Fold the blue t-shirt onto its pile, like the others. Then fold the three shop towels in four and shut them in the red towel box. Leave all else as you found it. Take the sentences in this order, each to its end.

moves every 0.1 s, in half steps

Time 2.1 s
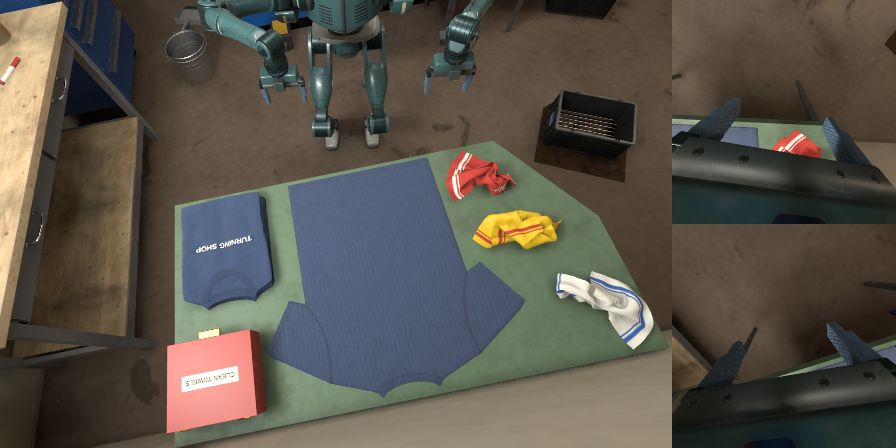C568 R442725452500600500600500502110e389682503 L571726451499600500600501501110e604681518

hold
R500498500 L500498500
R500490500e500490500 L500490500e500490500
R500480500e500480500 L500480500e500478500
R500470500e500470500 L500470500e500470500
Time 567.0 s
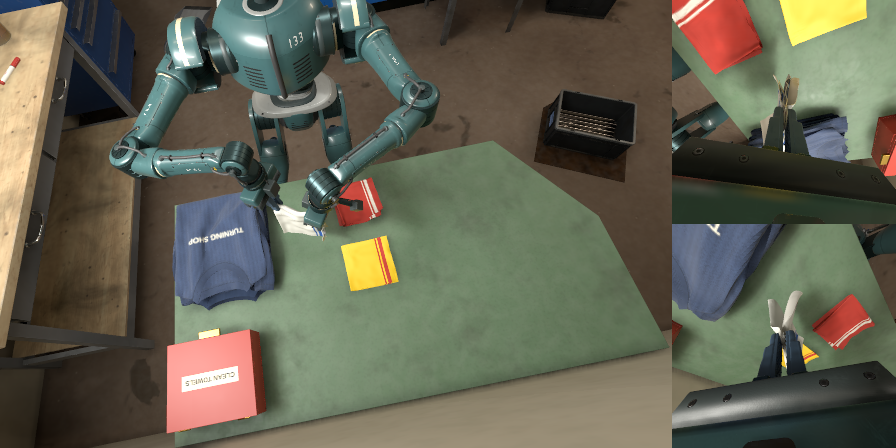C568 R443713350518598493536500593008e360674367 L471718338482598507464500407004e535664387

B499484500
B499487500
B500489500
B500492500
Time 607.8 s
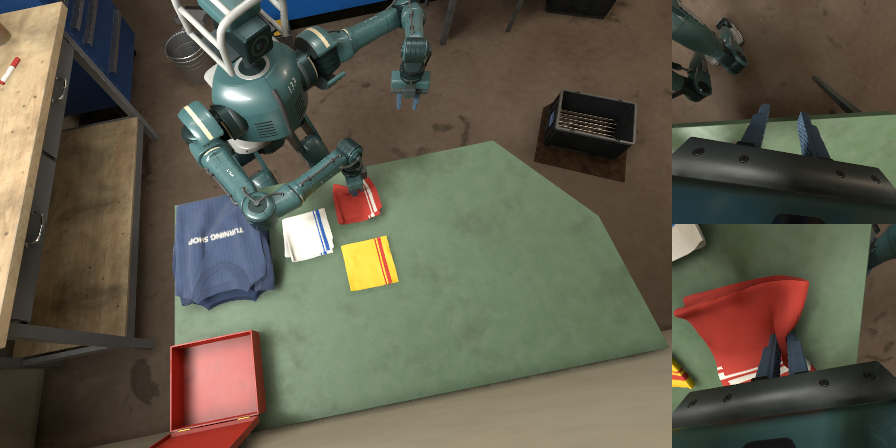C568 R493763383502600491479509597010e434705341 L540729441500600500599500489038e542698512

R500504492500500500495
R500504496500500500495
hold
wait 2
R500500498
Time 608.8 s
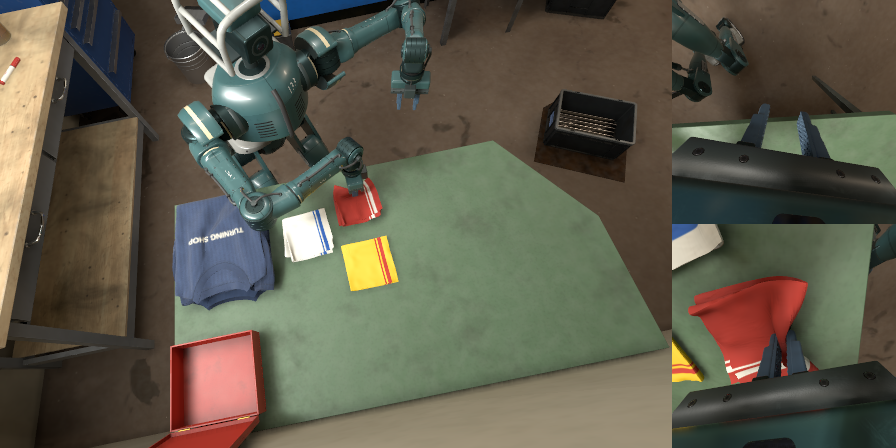C568 R493760381502600491479509597009e433703340 L540729441500600500599500489038e542698512

R502470492e500478500
R502470494e500478500
R500472494e496480498
R500480494e494488496
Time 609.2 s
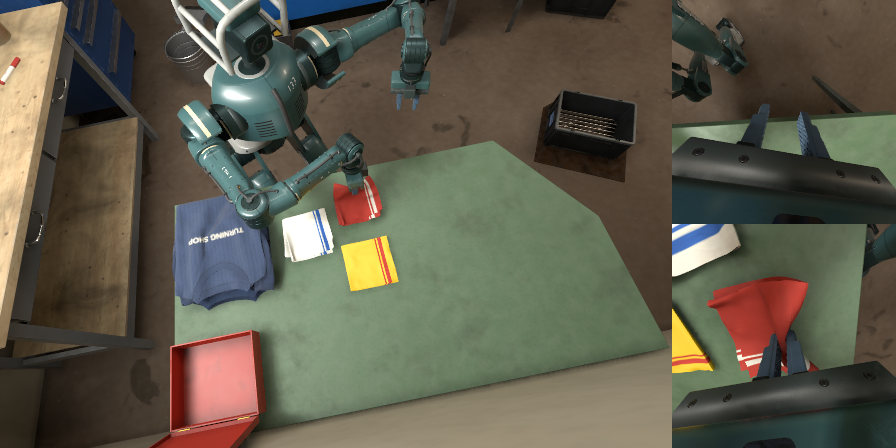C568 R494753380502600491479509597009e432699340 L540730441500600500599500489038e542697512

R500486496
R500490498
hold
hold
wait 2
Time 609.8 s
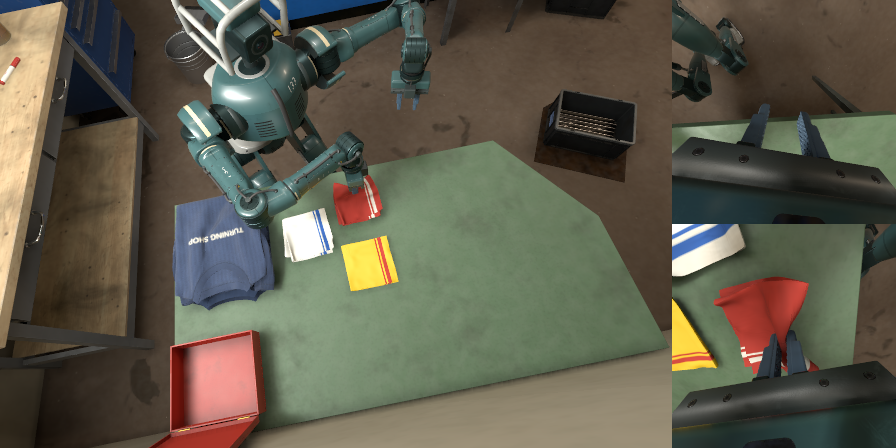C568 R494751379502600491479509597009e432698340 L540729441500600500599500489038e542697512

R502496498
R502488494502500500500
R502480488
R502474484504500502500
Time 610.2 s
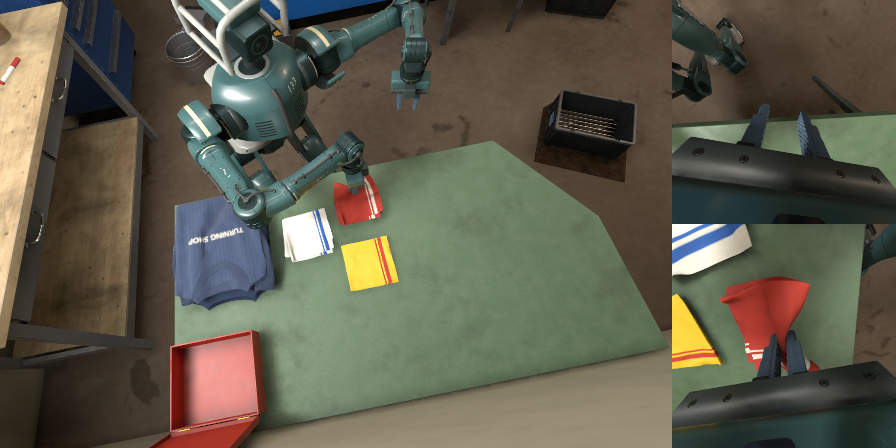C568 R494748377502600493479508598009e431697339 L540729441500600500599500489038e542697512

R502472484504500502500
R502472484504500502500
R502472484
R504472484504500500500
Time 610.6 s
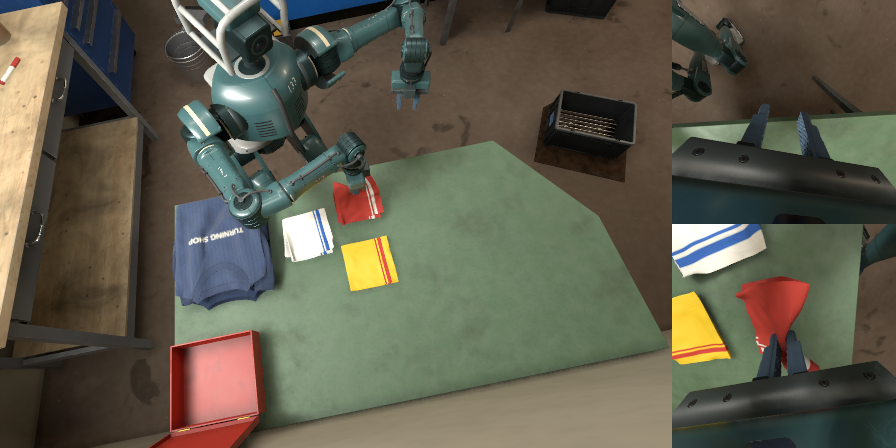C568 R495742374501600496479504598009e430695338 L540729441500600500599500489038e542697512

R504472484504500500500
R502472484504500502500
R502472484
R502472484502500500500
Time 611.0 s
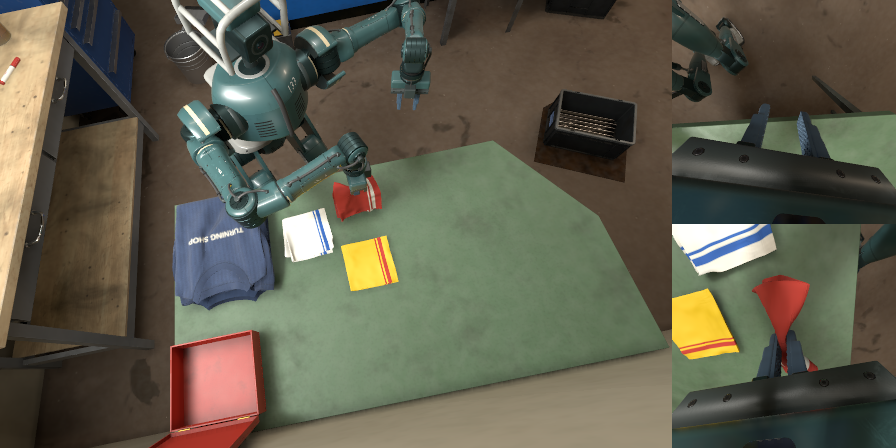C568 R495735370500600498479502598009e429692338 L540729441500600500599500489038e542697512

R502478488504500500500
R502486492
R502494496
R500498498
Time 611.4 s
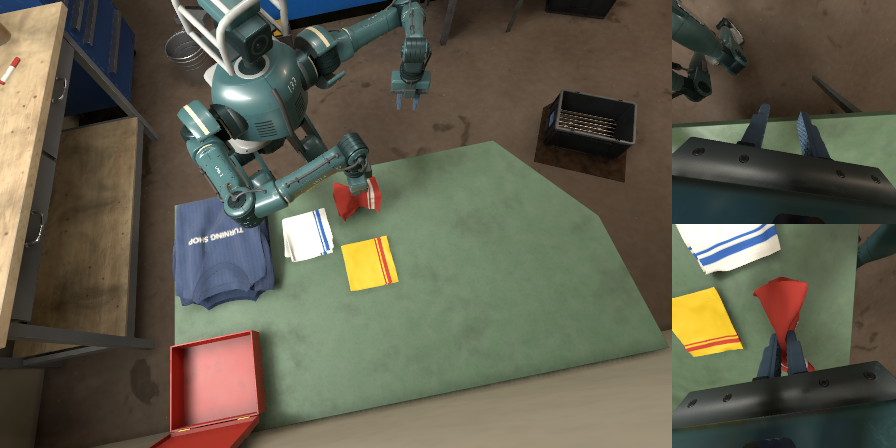C568 R496733369500600500479500598009e428691338 L540729441500600500599500489038e542697512

R500500500
hold
hold
hold
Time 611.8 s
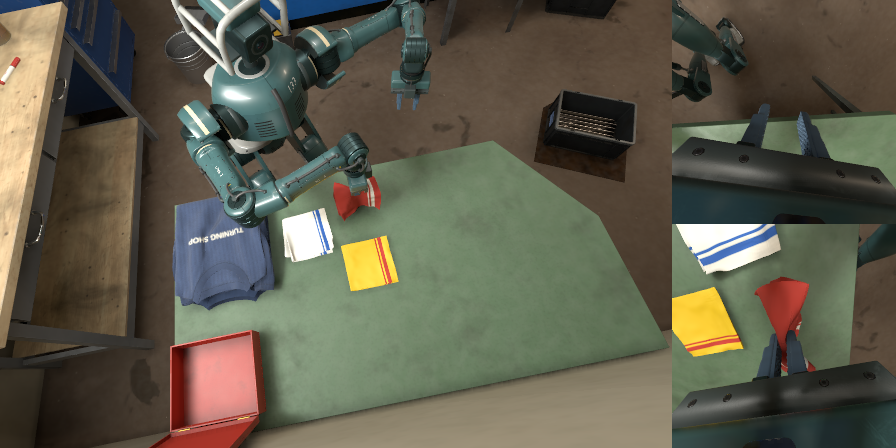C568 R496733369500600500479500598009e428691338 L540729441500600500599500489038e542697512

hold
hold
hold
hold
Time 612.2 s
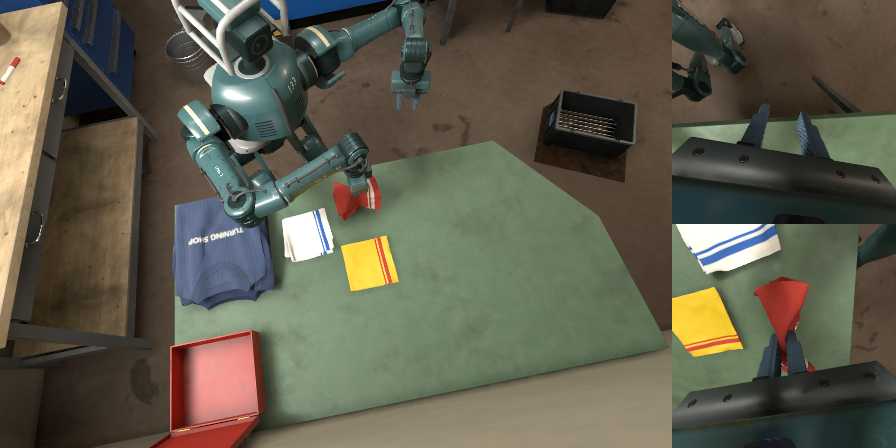C568 R496733369500600500479500598009e428691338 L540729441500600500599500489038e542697512

hold
hold
hold
hold
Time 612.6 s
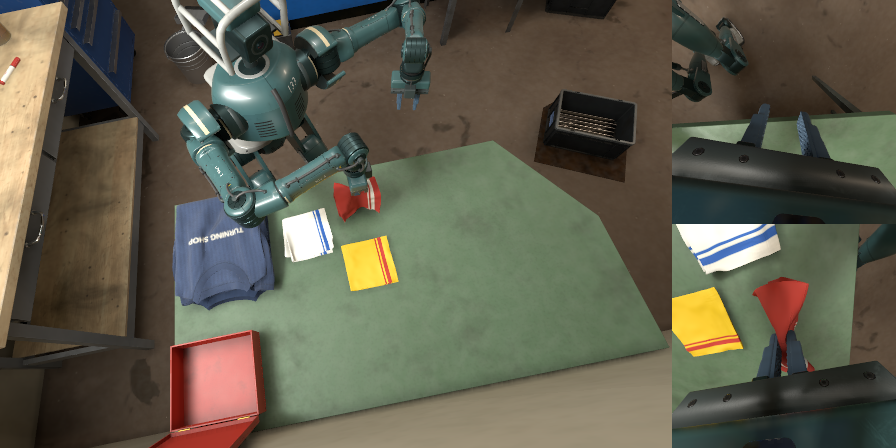C568 R496733369500600500479500598009e428691338 L540729441500600500599500489038e542697512

hold
hold
hold
hold
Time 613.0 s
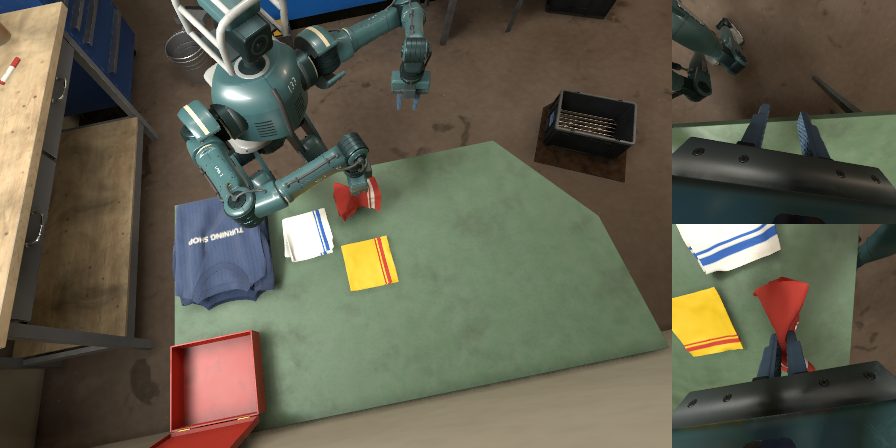C568 R496733369500600500479500598009e428691338 L540729441500600500599500489038e542697512

hold
hold
hold
hold
